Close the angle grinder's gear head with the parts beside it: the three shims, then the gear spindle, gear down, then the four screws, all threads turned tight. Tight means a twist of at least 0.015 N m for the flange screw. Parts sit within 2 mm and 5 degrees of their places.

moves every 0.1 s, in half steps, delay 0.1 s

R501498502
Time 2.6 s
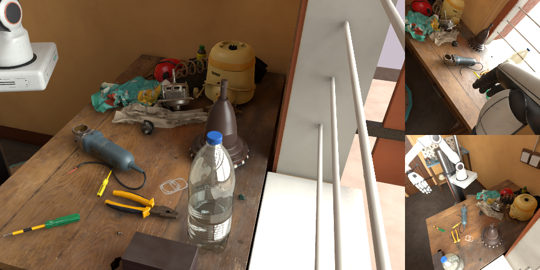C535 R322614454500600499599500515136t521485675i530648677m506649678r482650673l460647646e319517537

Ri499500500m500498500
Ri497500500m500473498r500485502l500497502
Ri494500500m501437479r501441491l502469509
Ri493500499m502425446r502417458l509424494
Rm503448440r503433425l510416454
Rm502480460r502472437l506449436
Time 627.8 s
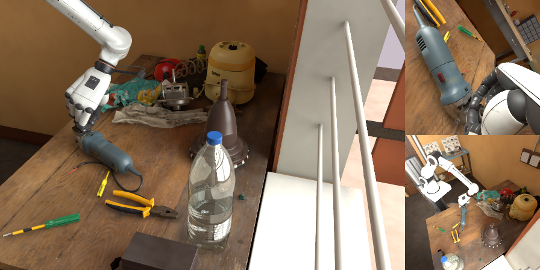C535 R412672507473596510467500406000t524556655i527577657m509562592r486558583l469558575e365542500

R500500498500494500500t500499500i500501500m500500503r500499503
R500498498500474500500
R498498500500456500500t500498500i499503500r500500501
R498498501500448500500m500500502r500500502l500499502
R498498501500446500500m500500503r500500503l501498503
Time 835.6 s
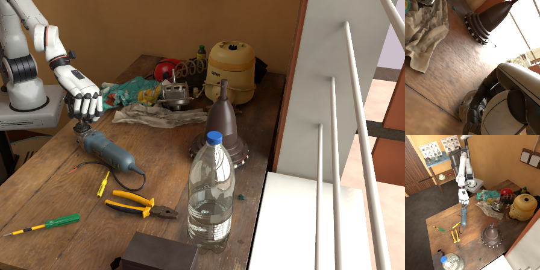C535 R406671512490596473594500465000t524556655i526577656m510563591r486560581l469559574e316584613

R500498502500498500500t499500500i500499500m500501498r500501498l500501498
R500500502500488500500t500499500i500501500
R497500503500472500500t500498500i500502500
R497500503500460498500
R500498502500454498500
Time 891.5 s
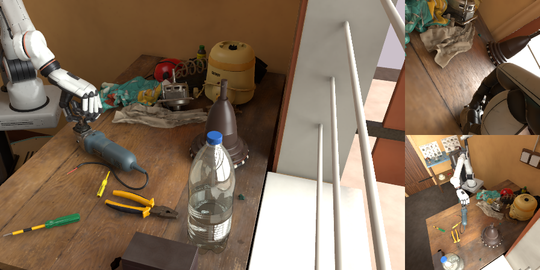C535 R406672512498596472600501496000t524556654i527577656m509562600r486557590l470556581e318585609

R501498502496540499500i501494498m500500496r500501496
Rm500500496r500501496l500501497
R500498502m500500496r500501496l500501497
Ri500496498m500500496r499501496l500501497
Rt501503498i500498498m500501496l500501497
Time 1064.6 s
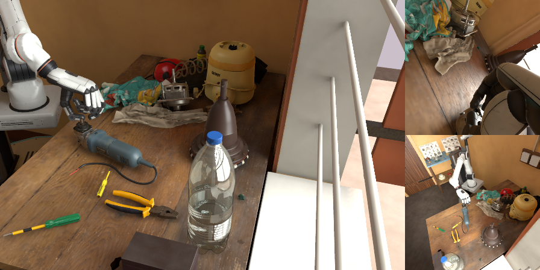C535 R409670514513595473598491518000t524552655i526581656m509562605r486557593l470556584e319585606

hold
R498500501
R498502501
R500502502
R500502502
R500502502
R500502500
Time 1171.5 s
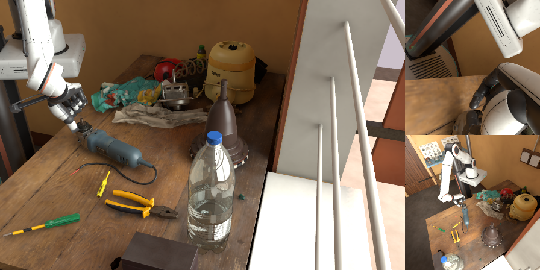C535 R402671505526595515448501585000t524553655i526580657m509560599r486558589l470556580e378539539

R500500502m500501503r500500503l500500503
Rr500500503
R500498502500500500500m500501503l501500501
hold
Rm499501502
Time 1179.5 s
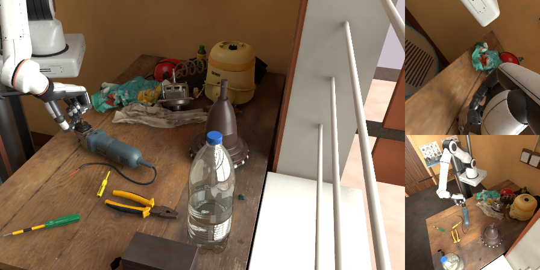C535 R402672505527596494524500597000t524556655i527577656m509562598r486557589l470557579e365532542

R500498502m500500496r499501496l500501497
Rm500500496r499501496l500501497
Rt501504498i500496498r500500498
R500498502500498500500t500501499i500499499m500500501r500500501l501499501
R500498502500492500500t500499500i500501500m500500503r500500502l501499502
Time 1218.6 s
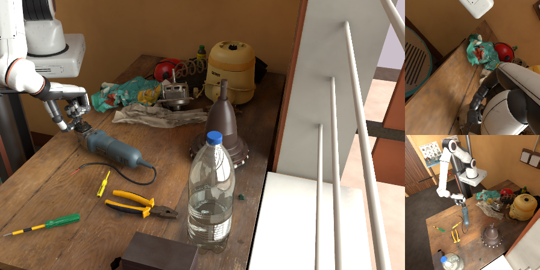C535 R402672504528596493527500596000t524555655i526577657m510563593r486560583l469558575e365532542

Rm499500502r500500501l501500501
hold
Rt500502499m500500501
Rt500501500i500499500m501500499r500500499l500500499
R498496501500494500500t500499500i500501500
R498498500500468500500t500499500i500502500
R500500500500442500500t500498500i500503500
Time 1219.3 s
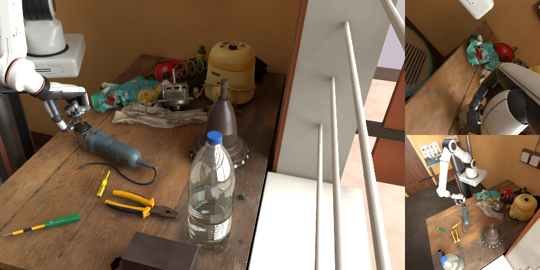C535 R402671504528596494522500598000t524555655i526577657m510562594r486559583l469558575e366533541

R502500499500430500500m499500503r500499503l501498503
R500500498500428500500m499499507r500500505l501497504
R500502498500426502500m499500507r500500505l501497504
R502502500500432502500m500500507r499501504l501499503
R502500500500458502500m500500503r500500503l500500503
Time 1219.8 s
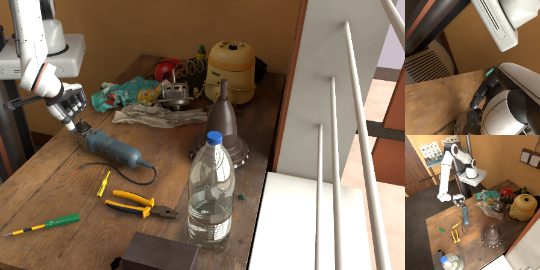C535 R402671505527595513457500590000t524553655i526580657m509562601r486559589l470554580e376539539

Rm500500503r500500503l500500502
R500500502500498502500m500500502r500499502l500500502
Rr500499502l501501502
hold
Rr500499502l500501501
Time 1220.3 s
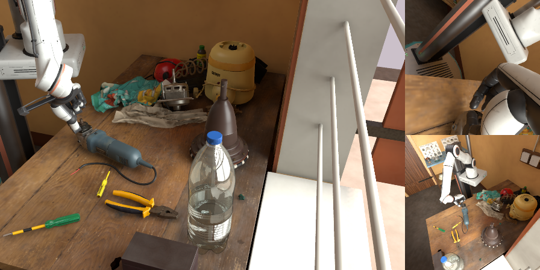C535 R402672505525596516447500585000t524553655i526580657m509561605r486558593l470555584e378539539

Rr500499501l500500501
R500500502
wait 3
R500498502500502500500t500506500i500495500
R500498502500508500500
R499500504500532500500t500505499i501495499
R499500506500558500500t500501498i500498498r500500499l500500499
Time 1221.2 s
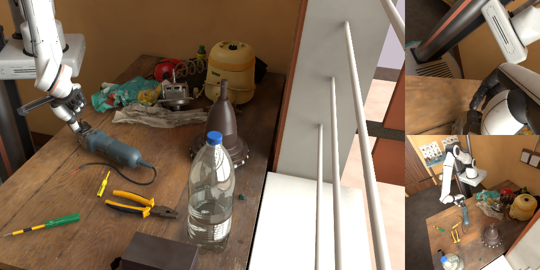C535 R402672505525596514452500588000t524556656i526578658m509561605r486557594l470555585e376539538

R499498506500568500500t501502497i501496497m500501497r500500496l500501497
R499498506500572500500m500500495l501501496
R499498504498572500500t501505498i501496498r500500496l501501496
R499496504499566498500t500506498i500496498m500500495r500500496l501501497
R499496504499542498500i500495498m500500496r500500496l501501497
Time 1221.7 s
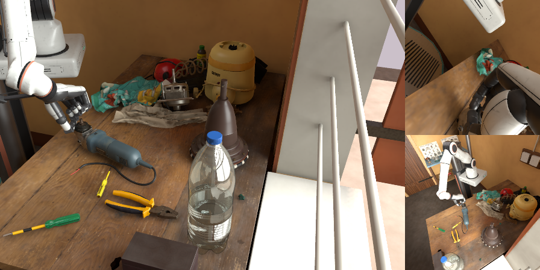C535 R402672504527596496515500599000t525556655i527577657m509561600r486557589l470556580e366533541

R499498504500516498500t501506497i501494497m500500496r500501496l500501497
R500498502t501507497m500500496r500501496l500501497
hold
R500498502t501505498i501495498m500500498r500500498l500500498
R499498504498498500500t500502499i500498499m500500501r500500501l500500501
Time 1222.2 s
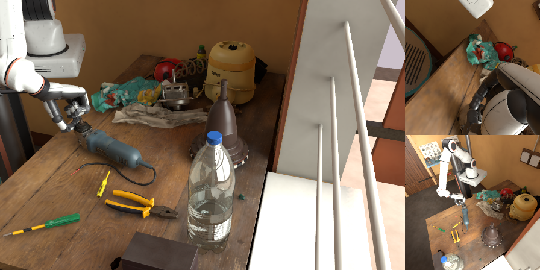C535 R402672504528596493527500596000t524556655i526577657m509562594r486558583l470558575e364532542

R499498504498492500500t500499500i500501500m500500502r500500502
R500498502500466500500t500498500i500502500
R500498500500442500500t500498500i500502500
R500500498500430500500t500498500i499502500m500500502r500500501l500499501
R500502498501428502500t500499499m500499504r500500503l500499502
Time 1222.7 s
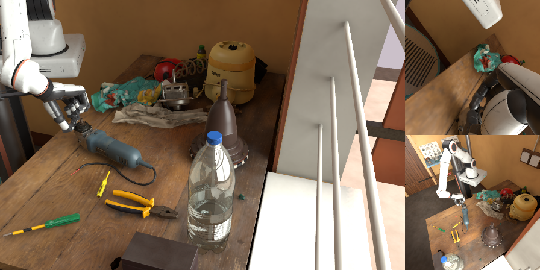C535 R402672505530595501497501600000t524554656i526579657m509562595r486558585l469558577e370536540

R502500499501428502500m500498505r500498504l500500504
R502500499500432502500m500499505r500498504l500500504
R502500500500458502500r499500503
Ri500500499m499501503r500500503l500500502
R500500500500498502500m499501503l501499502
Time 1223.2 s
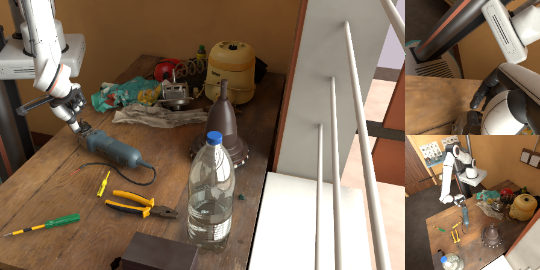C535 R402672505525596516446500584000t524553655i526580657m510560602r486556591l469557582e378539539

Rr500501502
R500498502t500503500i500497500m500501502r499501502l501499502
Rt500505500i500495500
R500498502500508500500r500500501
R499500504500534500500t500500499i500499499
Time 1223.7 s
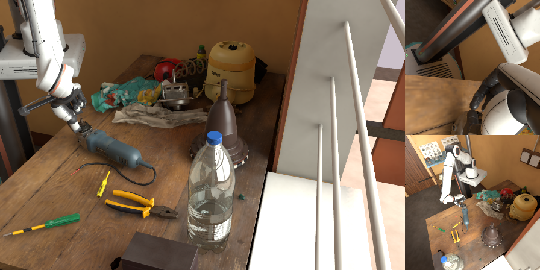C535 R402672505524596516447500585000t524556655i526578657m509561605r486557594l470556585e377539539

R499500506498558500500t501501498i501498498m500501500r500500499l500500499
R499498506498570500500t501504497i501496497m500500496r500500496l500500496
R499496504500574498500t501506498i501495498m500500495l501501496
R499496504500572498500m500500495r500500496l501501496
R499496504500568498500m500500495r500500496l501501497
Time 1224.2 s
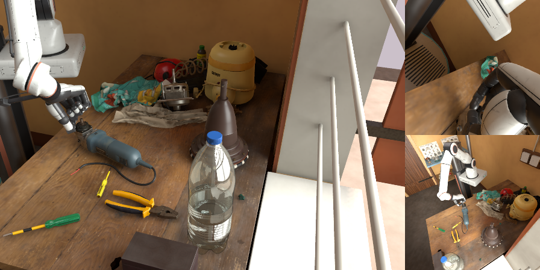C535 R402672505528596500502500600000t524556654i526578656m509561600r486557590l470557581e367534540

R499498504499542498500i501494497m500500496r500500496l501501497
Rt501506497m500500496r500501496l500501497
Rm500500496r500501496l500501497
R500498502500500500500m500500496r500501496l500501497
Rm500501496r500501496l500501497
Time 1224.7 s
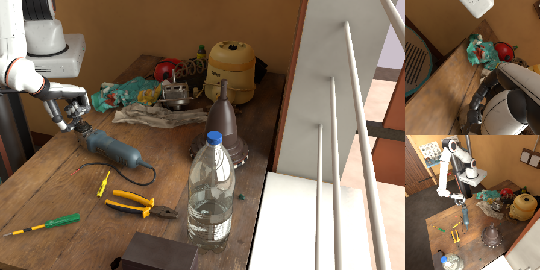C535 R402672504528596492527500596000t524556655i527578657m509562593r486557584l470558576e364532542

hold
Rt501505498i501495498
R500498502500498500500t500502499i500498499m500500501r500500501l500500501
R500498502500492500500t500499500i500501500m500499502
R500498502500468500500t500498500i500502500
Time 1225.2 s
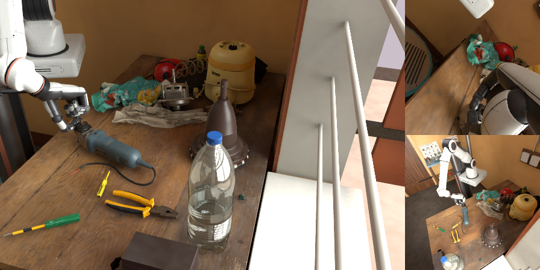C535 R402672504528596493526500597000t524556655i526577657m509562591r486558581l469559574e365532542

R500498500500442500500i500502500
R502500499500428500500t500498500m500500503r500499503l501498503
R502502499500426500500m500500508r500500505l501497504
R502500499500428502500m500500509r500499504l500499503
R502500499500432502500m500500508r499499503l501497504
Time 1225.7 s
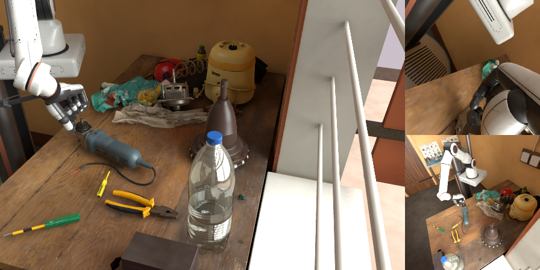C535 R402672505529595509469501595000t524553655i526580657m509561598r487557586l470557578e374538539

R502500500501456502500m500500503r499500503l501498504
Rm499500503r500500503l501498504
Rr500500503
Rr500500503l500500502
Rt500503500i500497500m500501501r500501503l500501502
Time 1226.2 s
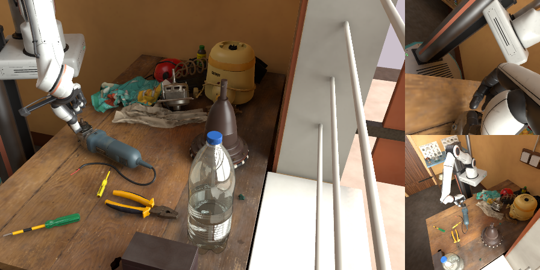C535 R402672505524596516445500584000t524553655i526580657m509561604r486556591l470554583e378540539

R500498502498502500500t500505500i500495500
R500498502498508500500t500505500i500495500
R500498502500532500500t500500499i500499499
R499500504500558500500t500502498i500497498m500500499r500500499l500500499
R499500506500572500500t501504497i501495496m500500496r500500496l501500496
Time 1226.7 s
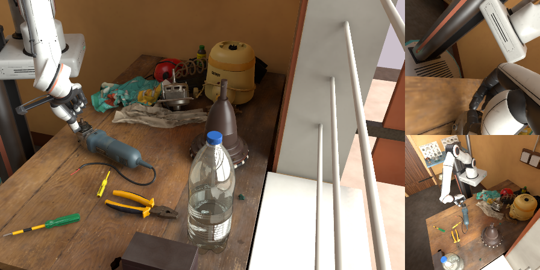C535 R402672505526596512460500592000t524556655i526578657m509562605r486557593l470555584e374538538

R499496506500574500500t501506497i501494497m500500495l501501496
R499496504500572500500m500500495r500500496l501501496
R499498504499568498500m500500496r500500496l501501496
R499498504499542498500m500500496r500500496
Rm500500496r500501496l500501497
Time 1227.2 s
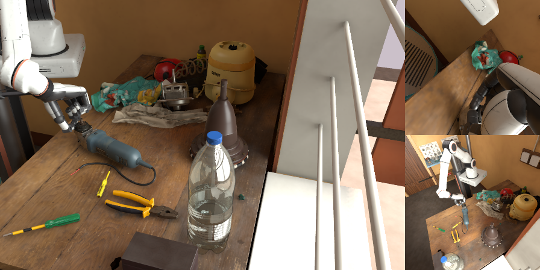C535 R402672505527596493525500597000t524555655i526577657m509562598r486557587l470556578e365532542

Rm500500496r499501496l500501497
Rt501504498i501496498m500500496r499501496l500501497
Rt500503499i500498499r500501498
R500498502500498500500t500501500i500499500m500500501r500500501l500500501
R501498502500492500500t500499500i500501500m500500503r500500502
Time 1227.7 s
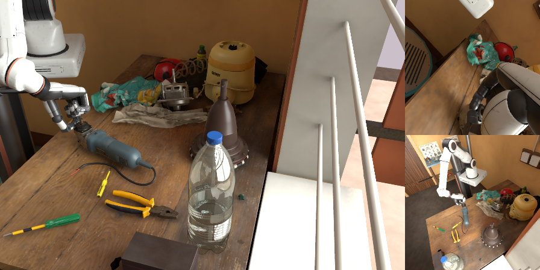C535 R402672505528596492527500596000t524555655i526577657m509562592r486559582l470558574e364532542

R500498500500466500500t500498500
R500500498500440500500t500497500i500502500r500500501
R500500498500430500500t500499500i499503500m500500503r500499503l500500502
R502500499500428500500m500498505r500499506l500500504
R502500499500426502500i500501500m500498505r500499506l500500504
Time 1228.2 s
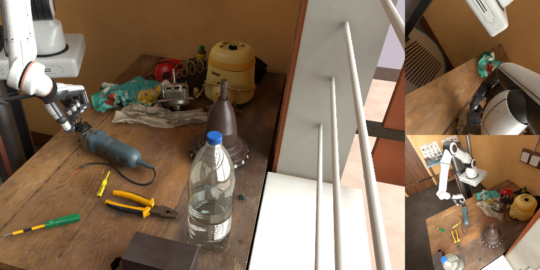C535 R402672505529595505482500598000t524553655i526580657m509562597r486557586l469558577e372537539

R502500499500430502500m500499505r500500506
R502500500500456502500r500500503l500500502
Rm500501503r500500503l500500502
R500500502500498502500m500501502
Rm500501502l501499501
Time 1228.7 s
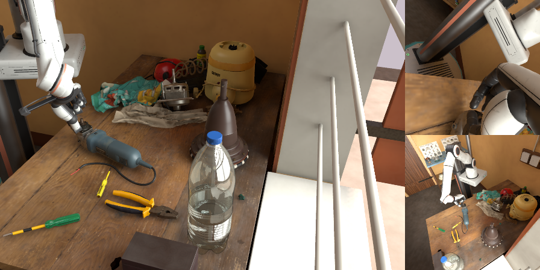C535 R402672505525596516445500584000t524553655i526581657m509560603r486557593l469558582e378539539

Rt500503499i500496499m499501502l501498503
R500498502500502500500t500505500i500494500
R500498502500508500500t500505500m500501501
R500498502500534500500t500504500i500499500
R499500504500558500500t501501498i501497497m500501500r500500499l501500499
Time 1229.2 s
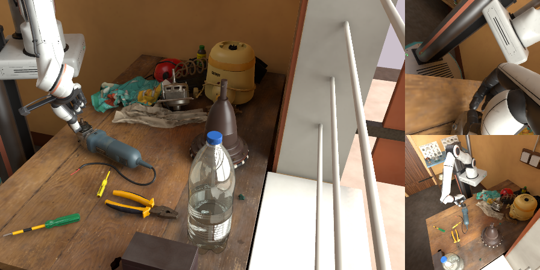C535 R402672505525596515450500587000t524556656i526578658m509561605r486557594l470556585e376539539

R499500506500570500500t501503497i501495496m500500496r500501496l501500497
R499498506500574500500t501505496i501493496r500500496l501501496
R499498506499574498500m500500495r500500496l501501496
R499498504499568498500m500500495r500500496l501501496
R499496504500542498500r500500496
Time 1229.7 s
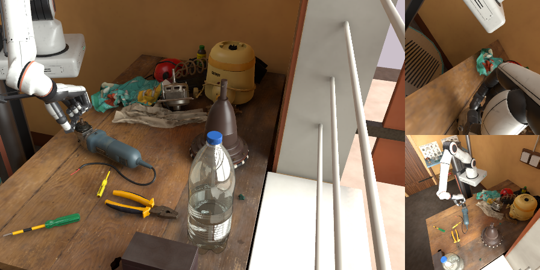C535 R402672505528596496515500599000t524555655i526577657m509562600r486557589l470557580e366533541

Rm500500496r499501496l500500497
Rm500500496r499501496l500500497
Rt501505498i501495498m500500496r500501496l500501497
Rt501503498i501497498m500500496r500501497l500501497
Ri501498499m500501498r499502499l500501499
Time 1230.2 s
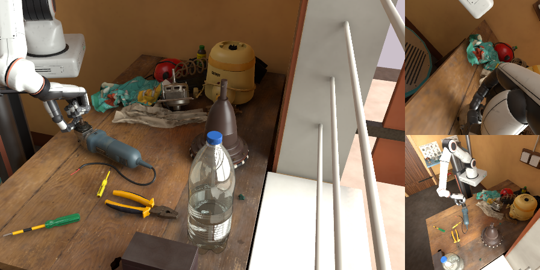C535 R402672505528596493527500596000t524555655i526577657m509562593r486558583l470558575e364532542

Rt500501499i500499499m500501500r500501500
R500498502500498500500t499500500i499500500m500500502r500499501l500499501
R500498502500480500500t500499500i500501500
R500500500498452500500t500498500i500502500
R500500498500434500500i500503500m500500502r500500501l501500501
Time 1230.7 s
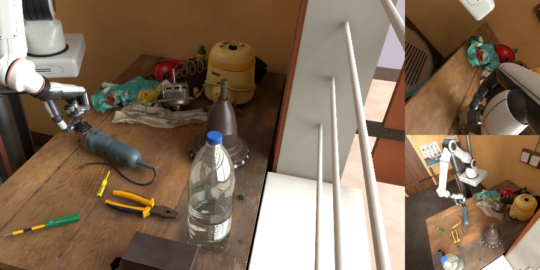C535 R402672505529596496516500599000t524555655i526578657m509562593r486558583l469557575e367534541

R500500498500426502500m500501505r500501505l500500504
R502500499500426502500m499501506r500500505l500499505
R502500499500426502500m499501505l500500504
R502500499500442502500r500500503l501500502
R502500500500470502500m500500503r500500503l501500502
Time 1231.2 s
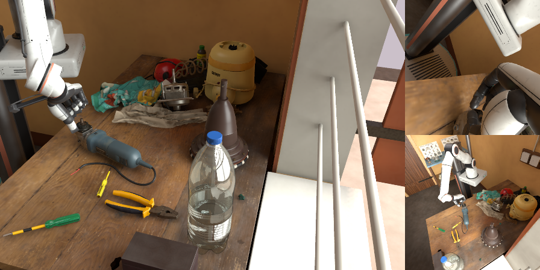C535 R402672505526595514450501587000t524553654i526581657m509563600r486558588l469557580e377539539

Rm500500503r500500503l500500502
R500500502500500502500m500500503r500500503l500500502
Rm500500502r500500503l500500502
Rm500499502
Rt500505500i500494499m500499502l501499502
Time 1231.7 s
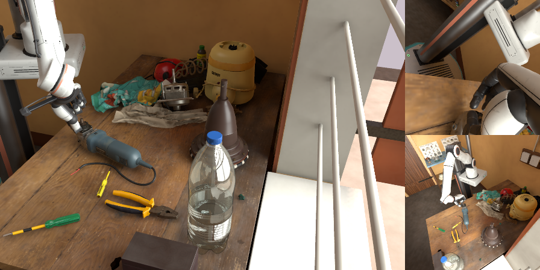C535 R402672505524596516444500583000t524553654i526581657m509563604r486558593l469557583e378539539

R500498502500504500500l501499501
R500498502500520500500i500495500
R499500504500548500500t500500499i500499499
R499500506500566500500t501502498i501496497m500500498r500500498l500500498
R499498506500572500500t501505497i501494496m500500495r500500496l501500496
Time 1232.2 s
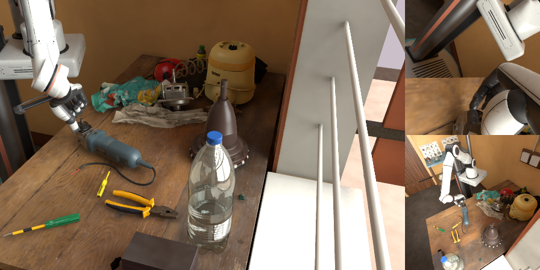C535 R402672505527596510466500594000t524556655i526578657m509562605r486558594l470556584e373538539

R499498506499576498500r500500496
R499498504499576498500m500500495r500500496l501501496
R499496504500558498500m500500496r499500496l501501496
R499496504500526498500t501506497m500500496r499500496
Rm500500496r500501496l500501497
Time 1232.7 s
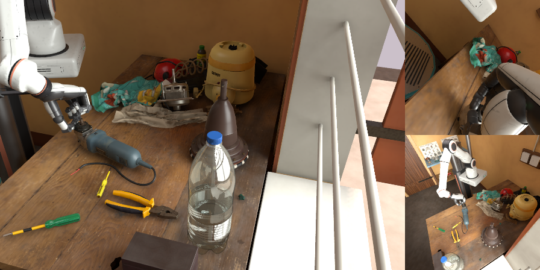C535 R402672505527596493527500596000t524556655i526577657m509562597r486557587l470557578e365532542

Rm500500496r500501496l500501497
Rm500500496r500501496l500501497
Rm500501496r500501497l500501497
hold
R500496502m500502498r499502498l500501499
